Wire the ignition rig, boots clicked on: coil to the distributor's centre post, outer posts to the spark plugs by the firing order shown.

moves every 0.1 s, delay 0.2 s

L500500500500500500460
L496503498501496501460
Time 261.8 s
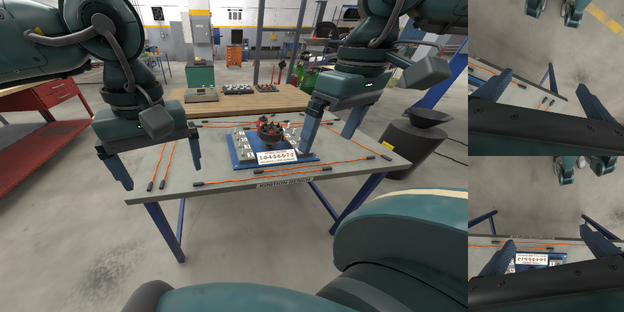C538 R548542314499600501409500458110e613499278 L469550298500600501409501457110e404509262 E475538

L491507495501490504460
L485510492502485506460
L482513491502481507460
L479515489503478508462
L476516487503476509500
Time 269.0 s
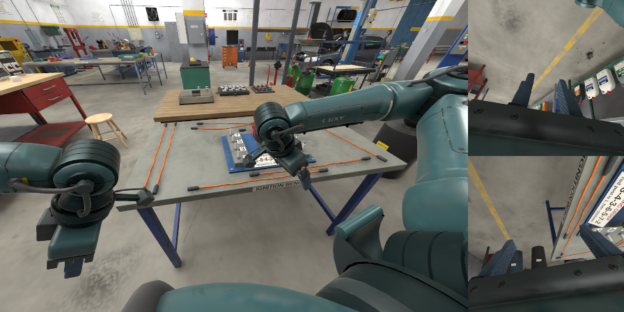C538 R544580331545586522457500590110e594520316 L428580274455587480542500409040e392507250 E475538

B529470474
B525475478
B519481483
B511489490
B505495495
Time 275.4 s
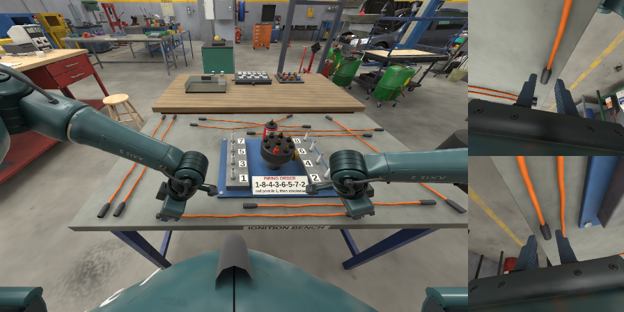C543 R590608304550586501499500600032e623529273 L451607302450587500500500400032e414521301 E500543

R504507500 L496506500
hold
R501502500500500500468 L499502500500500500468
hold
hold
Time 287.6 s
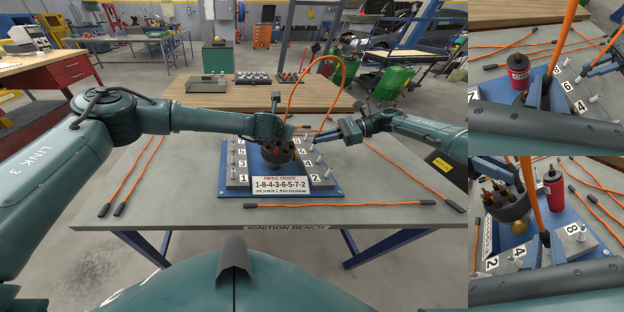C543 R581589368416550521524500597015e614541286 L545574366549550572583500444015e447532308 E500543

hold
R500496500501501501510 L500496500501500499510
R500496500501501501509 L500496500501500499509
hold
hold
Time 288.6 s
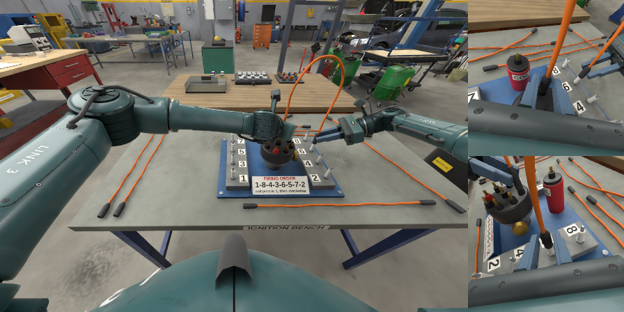C543 R581588368416550521525500597024e614541285 L544573365549549572583499444024e446531308 E500543

R531482490500499497500 L477489467e473488497
R531482485499498494500 L473487461e470487495
R528485477499498490500 L468487455499501501500
R521490468499498485500 L466490453498501503500
R512495461498497481500e527474457 L465494455496502505500e469484489
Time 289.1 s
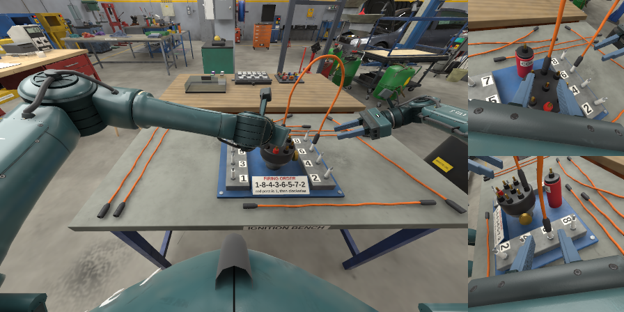C543 R596579363418554520523500597040e617537282 L533566350549549572583500444040e433524307 E500543

R504500457498497478500 L465498458494504508500e470480487
R500503454498496475500 L464502462492506511500e471479484
R499505451497496473500 L463506464489508515500
R499505452497496472500 L461508466486509519500
R501505458497495471500 L460509468485510521500
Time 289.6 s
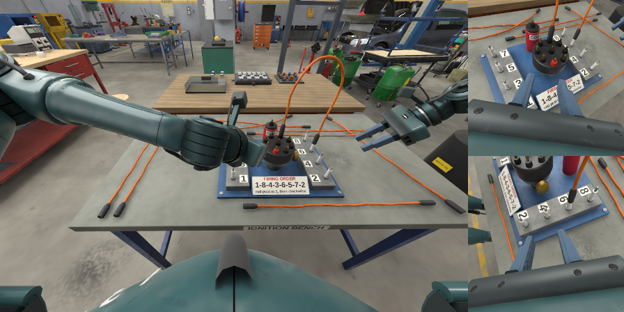C543 R602577342442580515517495598040e630526260 L515563326548559565579504438040e416516300 E500543

R505505467496495471500 L459509469485511522500
R508506475496495471500 L457509469484512522500
R510505482497495471500 L457509469483512522500
R511505488497496471500 L457508469483512522500e489493488
R512505493497496472500 L458507470484512522500
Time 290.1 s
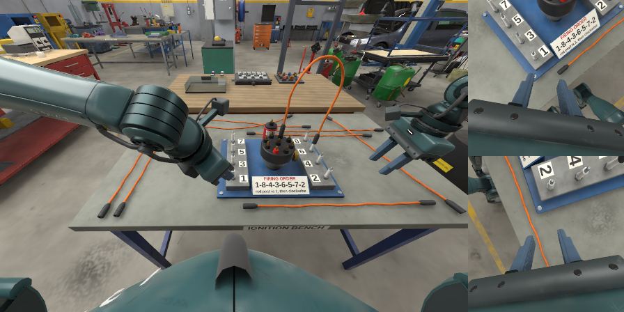C543 R604579322490599507506493600040e634528247 L493568309529588538562513422040e403507290 E500543

R512504495497496475500 L461505473486511520500
R510503496498497477500 L466504477487509518500
R508502496498497480500 L472504482489507515500
R506501497498498486500 L480503487492506511500
R503501499499499493500 L490501493496503506500
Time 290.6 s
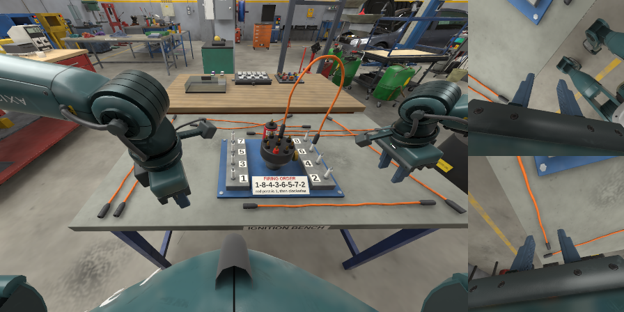C543 R610581318538592504496497600040e631523254 L471571294498600510540510409040e399505285 E500543

L497500498
R500500500
hold
hold
B499496500
B499489501
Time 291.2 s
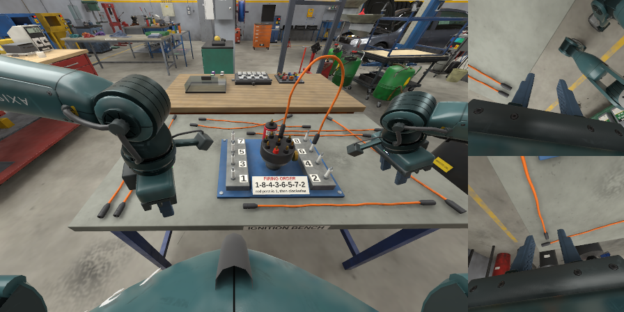C543 R611581317550586503494500600040e630522257 L466572290488599503534507406040e399505285 E500543

B499483501
B498478501
B498473502
B498469502
B498466502
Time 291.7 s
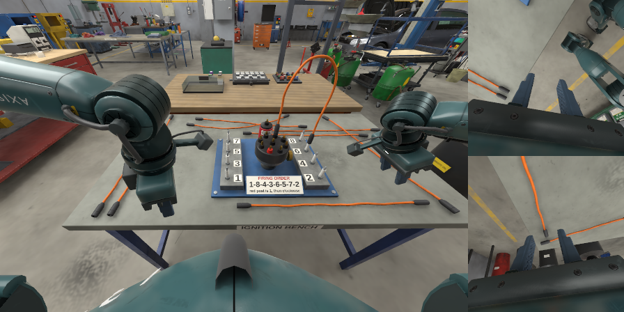C543 R611581317550586503494500600040e630522257 L466572290488599503534507406040e399505285 E500543

B497465502
B497465502
B498467502
B498468502
B498472502
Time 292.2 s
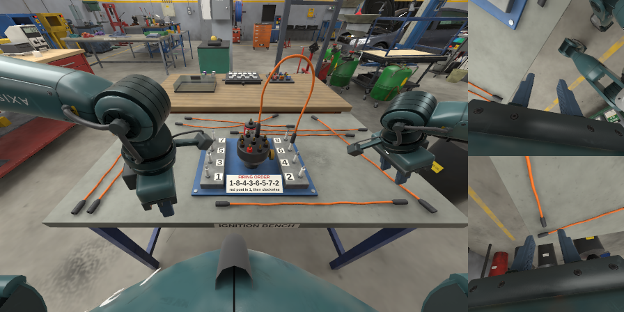C543 R611581317550587503494500600040e632522257 L466572290488599503534507406040e401505285 E500543

B498476501
B499482501
B499487501
B500493501
hold
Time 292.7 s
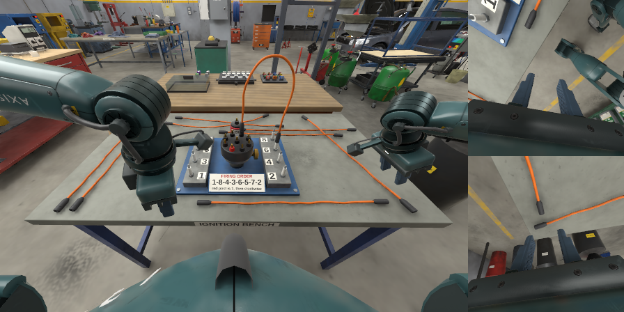C543 R611581317550587503494500600040e630522257 L466572290488599503534507406040e399505286 E500543

hold
hold
hold
hold
R500511499500501500500 L506506510498504505500
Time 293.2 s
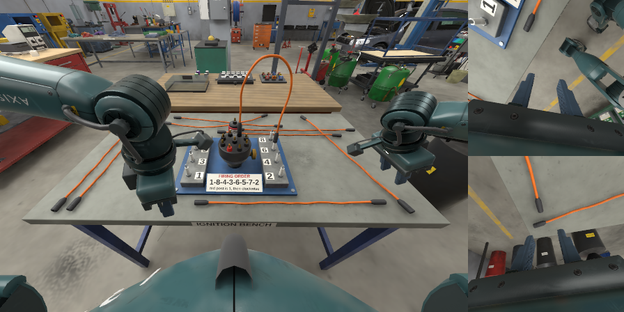C543 R611581317550586503494500600040e630522257 L466572290488599503534507406040e399505286 E500543

R501522498500502500500 L513513520496509511500
R502530498500502500500e502513502 L519518527495512515500
R502531497500503500500 L520520530495514516500
R501529497 L520524531495514516500
R501525498500502500500e500512504 L520528530496513515500
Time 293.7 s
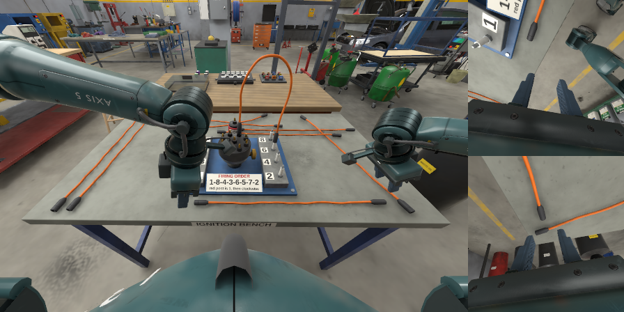C543 R611591316550586502497500600040e630525258 L472578299471596500520506402040e412506295 E500543

R501518498 L517530524497510512500
R501511498500501500500 L513529518498507508500
L507528512499504504500
L504524507500502501500
L502514503
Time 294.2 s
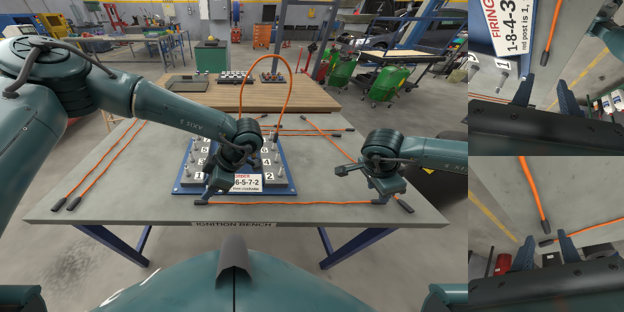C543 R612601315551586500500500600040e630530260 L481593312450587500501500400040e439515305 E500543

R500500500
hold
L500500500
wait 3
R500500501
hold
hold
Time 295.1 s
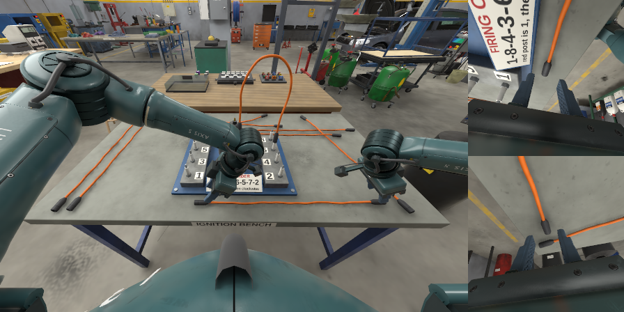C543 R612601315551586500500500600040e630530260 L482598314450587501500501400040e441520307 E500543

hold
R504505500500500500492 L497506500500502500495
R507510500 L493512499500504500500
R510514499e503510495 L491517499500506500500
R511516499 L490519500500506500500
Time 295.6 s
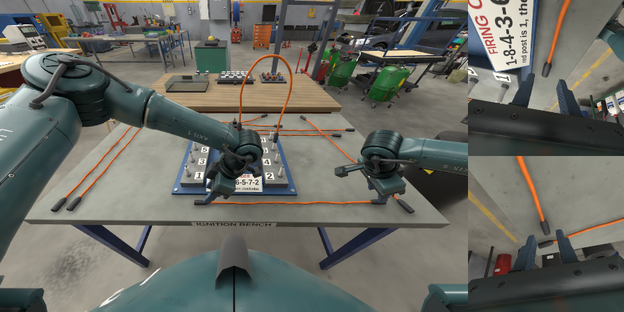C543 R613603315551586500500500600032e630530260 L481600314450587502498501400035e441520307 E500543

R511517499500499500500 L490519500500504500500
R510517500 L489518500500502500500
R508515500 L491515501e498503500
R507511500 L494511501e499502500
R504506500 L497505500
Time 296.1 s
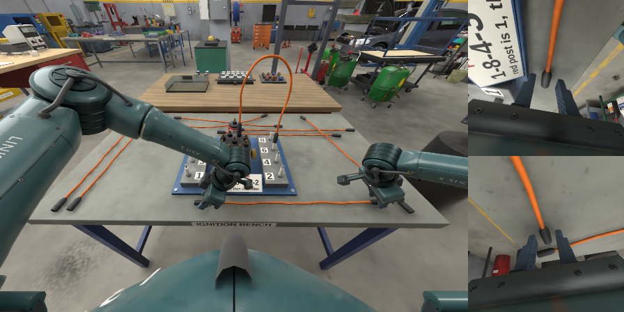C543 R619612315551586501499500600032e631534258 L475610313451587505490501400035e438524307 E500543

hold
L499502500
R502502500500500500468 L499502500500500501465
hold
R501502500
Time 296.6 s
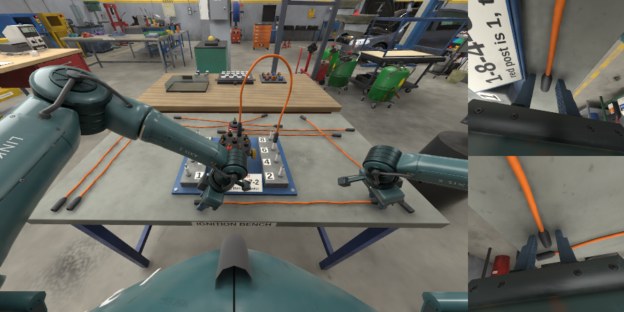C543 R620613315551586501499500600031e631535258 L474611314451587505490501400034e438525307 E500543

hold
hold
hold
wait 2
R498492500 L499491501
R496481499500500501500 L499480501500500499500
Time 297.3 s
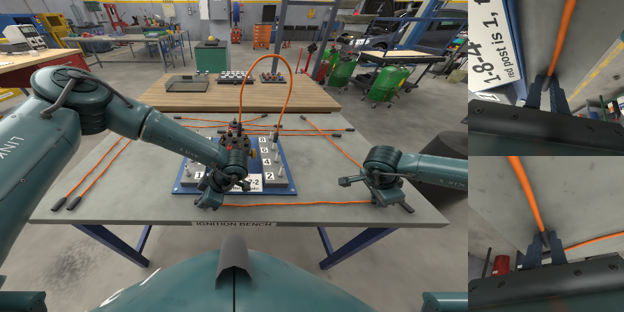C543 R620613315551586501499500600015e631535258 L474611313450587505490500400015e438525308 E500543

R491472497501501504500 L499472498500500496500
R486469496501501508500 L499469496500499492500
R479469495501501512500 L499468495500498487500
R473468494501502517500 L499467494501497483500
R467470492502502522500 L499469492501496478500
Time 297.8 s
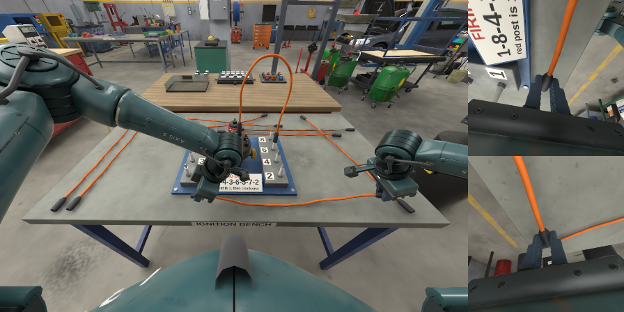C543 R615601313543590501500499600015e633533253 L474599312458591505491502400015e432518305 E500543

R462472491503503526500 L499471491501495474500
R459473490503503527500 L499472491501495472500
R456472490502503529500 L499470491501496471500
R453471489502503529500 L498469489501496472500
R449469488503503529500 L497468489501495472500e450514454
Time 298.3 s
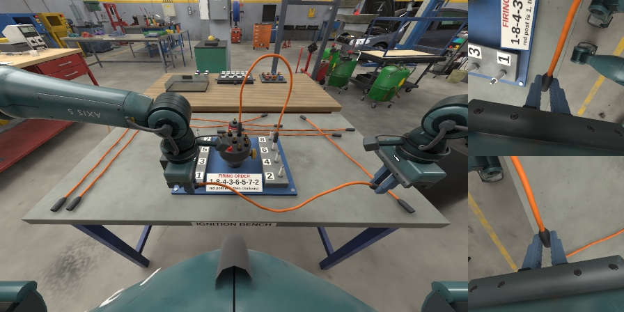C543 R595585309500600505506495600015e635534243 L473582308502600507501507400015e403513292 E500543

R446469486503503528500 L495467492501495472500e455517450
R443468486502503528500 L494465494501496472500e460521448
R441467486502502529500 L492463495501496471500
R442465487503502529500 L490462496501495471500
R448466492502503526500 L489465495501495474500
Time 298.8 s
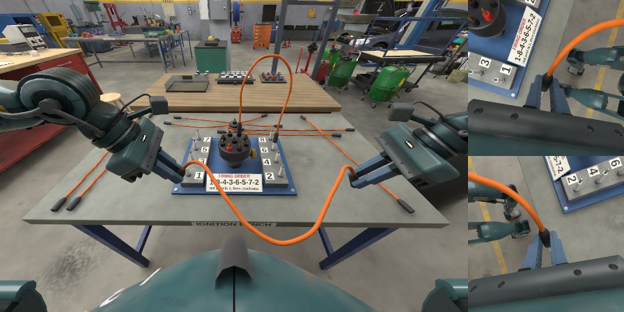C543 R566567302450586512515495599015e636536236 L470563303552585512512506401015e377522267 E500543

R456468498502503524500 L489468495501496477500
R464472502502502521500 L490473496501497480500
R473476504502502516500 L491479496501498484500
R484486503501501509500 L495487498501499491500
R494496501500500504500 L499496499500499497500
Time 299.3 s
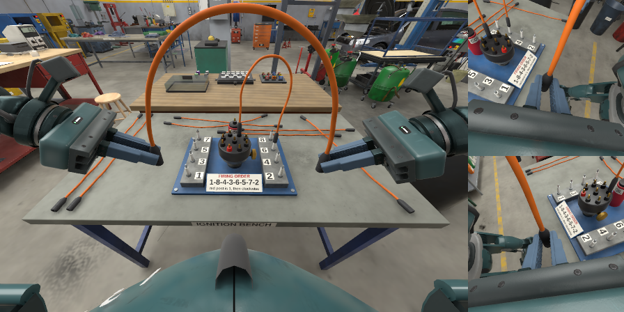C543 R542550300419555518521499598015e636536235 L464546300582554518521501402015e367533241 E500543

hold
hold
hold
hold
hold
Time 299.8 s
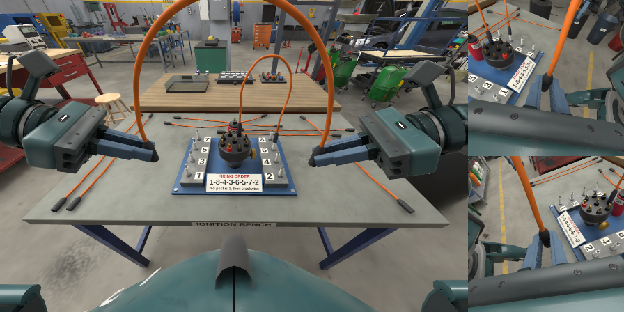C543 R539548301416550519522500598015e636535237 L464544300584550520522501402015e367535237 E500543

R496500515500507500500 L495504506
R491500530500514500500 L490509513
R485501539500519499500 L487513516
R480502540500522499500 L487514516500499500500
R477502536500521500500 L487514516
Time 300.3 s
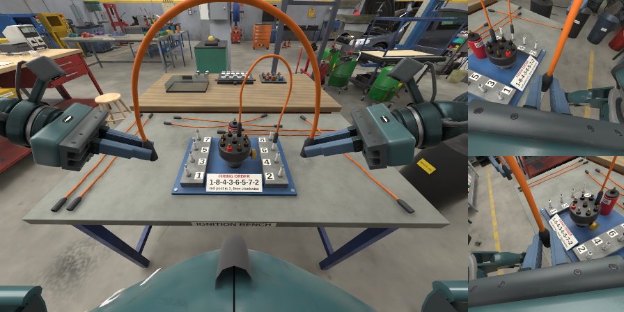C543 R536548309419551530535500594015e635534241 L461547303585550519522500402015e367535237 E500543

R475501531501520500500 L487514516
R473502529501520500500 L487513516
R470503523501520500500 L487513517500499500500
R468505517501519500500 L487513519
R467506513501520501500 L486513522
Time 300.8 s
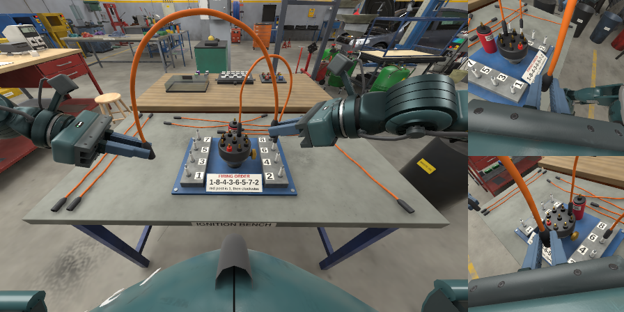C543 R522549327436551557566499575015e628523263 L454554312585550520523500403015e367536239 E500543

R469509508501521501500 L485512529500499501500
R474512504501521501500 L484512538
R485513503500519501500 L485509545
R495513506500517500500e466498523 L488507548500499500500e511495537
R502512515500513500500e478500513 L495507545
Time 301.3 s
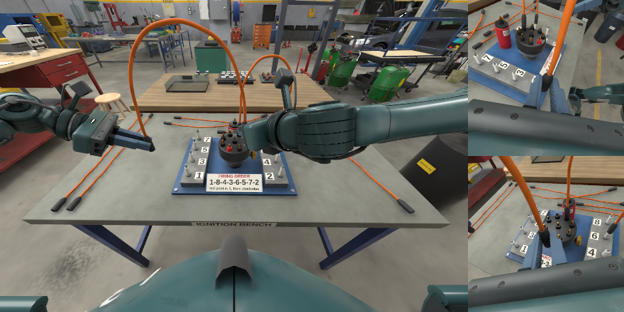C543 R506554331461550577589499546015e605518290 L446560328584550521524500403015e368535247 E500543

R502510525500510500500e486504509 L502508541
R497510538500507500500e487507509 L510511531501499501500
R491509547500504500500e483509510 L517514522
R488509548500502500500e484510510 L523517513
R489510544e486509508 L527518508
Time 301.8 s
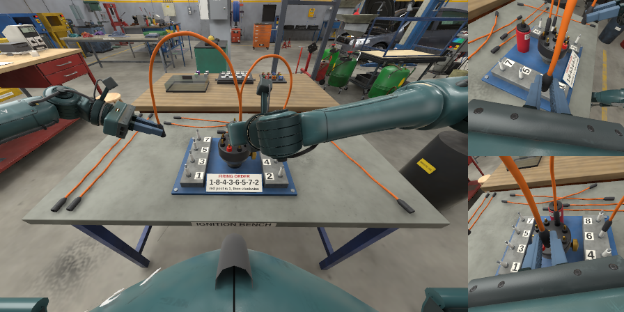C543 R505561345477550584596499527015e592520299 L446565349584550522525500403015e375534266 E500543

R491510537e489507506 L527517505
R493509530 L524514505
R494508523 L520511505
R496507516 L515509505
R498503508 L508505502
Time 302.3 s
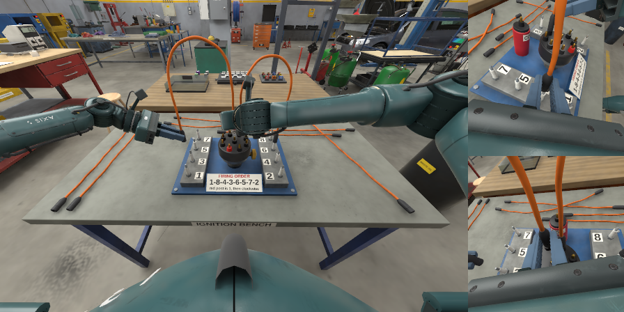C543 R500565365478550584597499526015e584524303 L458573354584550522525500403015e380537275 E500543

L502501500
hold
hold
hold
hold
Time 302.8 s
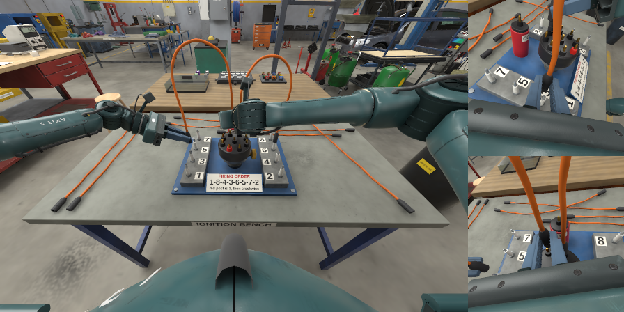C543 R499567369478550584597499526015e583526304 L462576355584550522525500403015e382538278 E500543

hold
R498502501500500501500 L500503498
R496505501 L499506496499500499500
R495508501500500501500 L499509495
R497509501 L499510496500500499500
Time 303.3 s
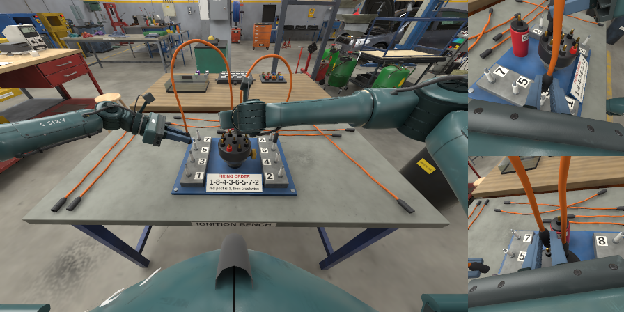C543 R499568369478550584597500526015e582526304 L462576354584550522525500403015e382538277 E500543

R499509501 L500511497
R500509500 L500510499
R500506500 L500506500
hold
hold
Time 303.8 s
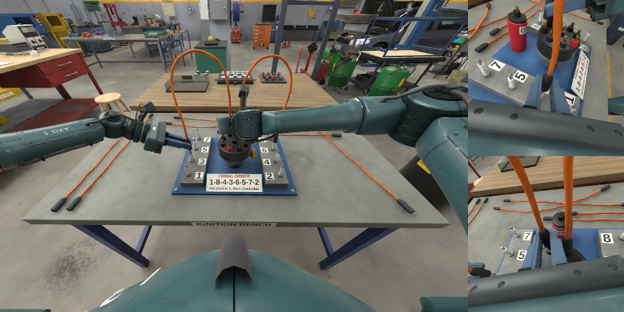C543 R497573369477550584597500526015e581530305 L462582353585549522525499403015e381540276 E500543

hold
R500502500 L500502500
R500504499 L500504500
R500505499 L500505500
R500507500 L500507500
R500512501499500500500e497502501 L500512500499500501500
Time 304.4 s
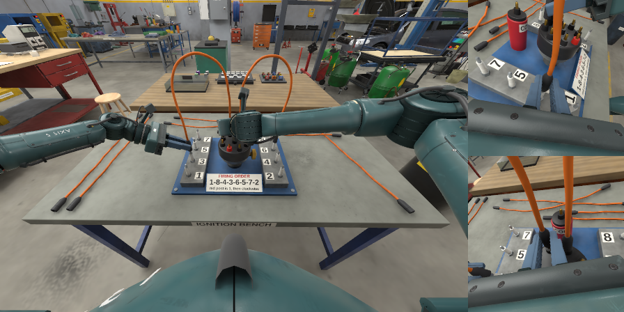C543 R497573369477549584597500526015e581530305 L462583353585549522525499403015e381541276 E500543

R500517500498500500500 L500517500499500502500
R500521501496500500500 L501522500499501503500
R500524501495500499500 L501524500498501504500
R500526501494500498500 L501526500
R500527501493500498500 L501526500497500504500
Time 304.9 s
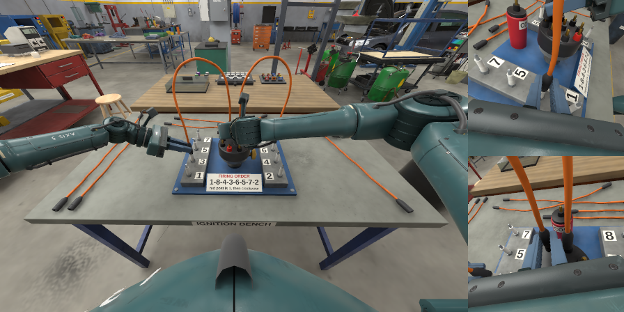C542 R497576370477548585597501526015e581532306 L462585354585548522525501403015e382543278 E500543

L501526500
hold
hold
hold
hold
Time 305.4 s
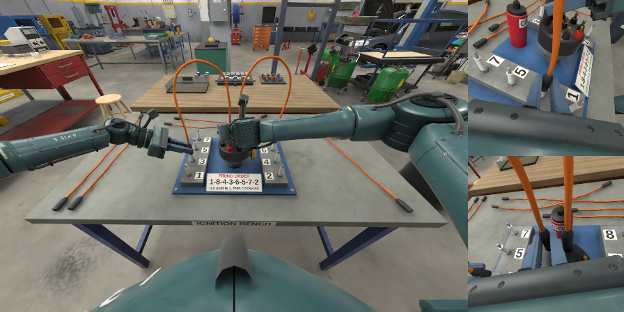C542 R497577371477549584597501526015e580533307 L462587354584549523525501403015e382544279 E500543

hold
R500525502 L501525500
L501525500497501505500
R500519501495500499500 L501519500497501504500
R500511501496500499500 L501511500497500502500
R500503501497500500500 L501503500498500500500
R500497501499500500500 L500497500
R501495500 L501495500499500500500
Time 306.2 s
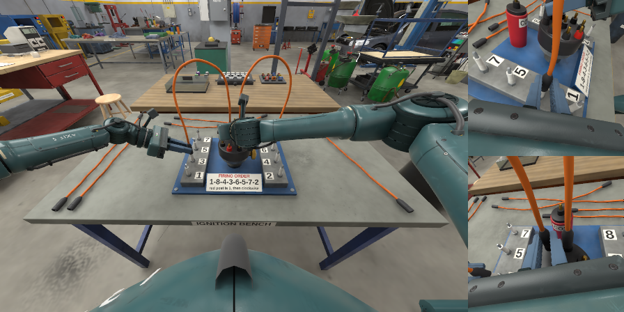C542 R497577370477549584597500526015e580533306 L462586354584549522525501403015e382543278 E500543

hold
L500495500500500499500
hold
hold
R500495500501500500510 L500495500501500499510
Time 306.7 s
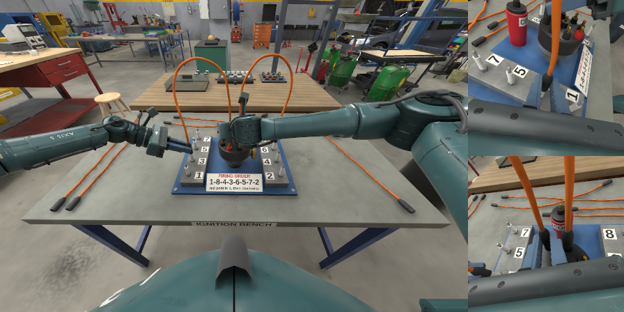C543 R497577369477550583597501526015e581532305 L462586353584550522525499403015e382542276 E500543

R500495500501500501509 L500495500501500499509
hold
hold
R500503499 L498504499
R503498492e502494499 L493498498e497496497
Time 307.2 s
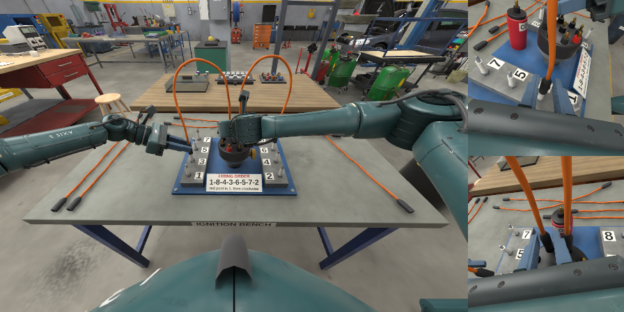C543 R497575369477549584597501526024e581532305 L462584353584549522525500403024e381542277 E500543

R505493483500500499516 L486493496500500500516
R507489474 L480489495
R509487467 L476487495
R512486459 L474484496
R514487453e515489492 L472484495
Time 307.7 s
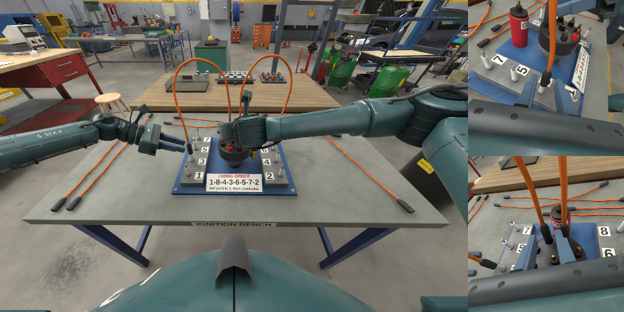C543 R499573362477550584597501526035e584529304 L456582352584549522525500403034e379541273 E500543

R520490453497499498500e520484488 L474485493499500500500
R526494458494498495500 L479487491
R533499471491496492500 L487490487500499500500
R539504482488494490500 L493493483500498500500
R551509487484492487500e546491462 L499495478500497500500
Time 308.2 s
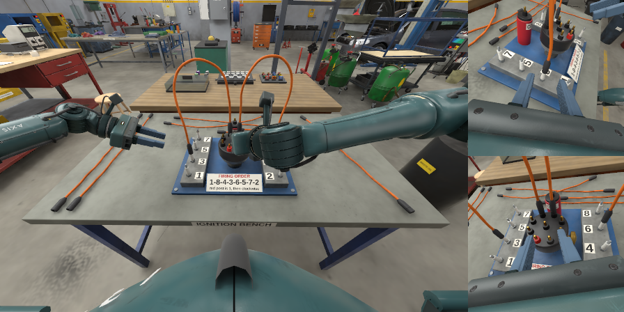C543 R509566339477554581596499528040e595522298 L443573348584549522525499403040e374538265 E500543

R561513487480490485500e547493454 L505497475500497500500
R566516485479489484500e543499452 L508499473500498500500
R565517483479489484500 L508499473500498500500
R565515487479490483500 L509500474500497500500
R565513492480490483500 L511501476500497500500
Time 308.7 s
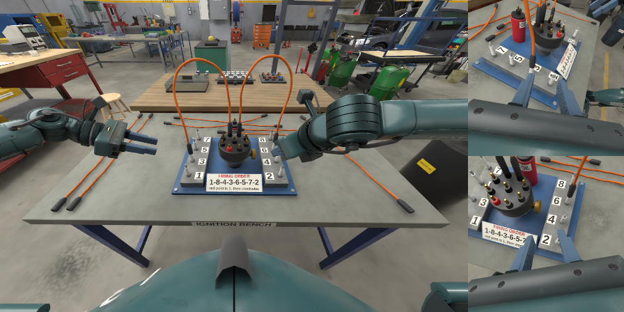C543 R538571331483580558589487544040e619519277 L443571336583549526530500405040e369537253 E500543

R565511497481490485500 L513502480500498500500
R565509501482491485500 L515503483500498500500
R566506504483491485500e503501494 L517504486500498500500
R566505506483491486500e500498499 L518505489500498500500
R566504507483492486500e499498502 L520506490500498500500
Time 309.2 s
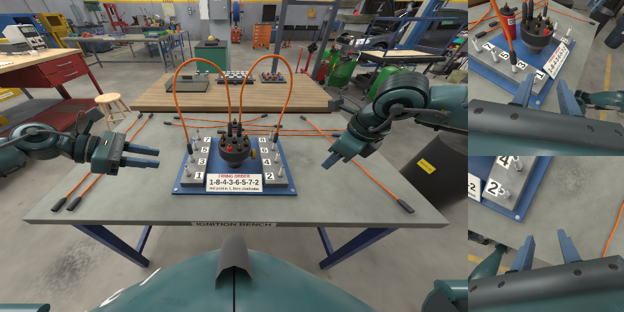C543 R573578327501597524574483565040e628524263 L449572324581549531535500406040e367537243 E500543

R566503508484492486500e496499508 L520506490500498500500
R566503508484492486500e495496509 L520506490500498500500
R565502508485492486500 L520505491500498500500
R560501508486492487500 L518505493500498500500
R556502508487493488500 L515505496500498500500
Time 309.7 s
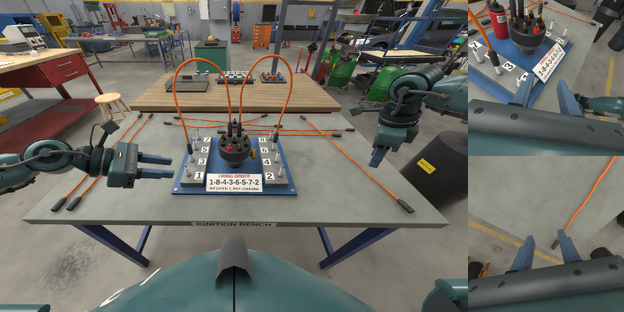C543 R610580330523597495559490580040e627523264 L460575318580549534539500408040e367538244 E500543

R547501507489494490500 L512505499
R538500506491495491500 L510504500500499500500
R522500504495497494500 L505503500
hold
L500500500
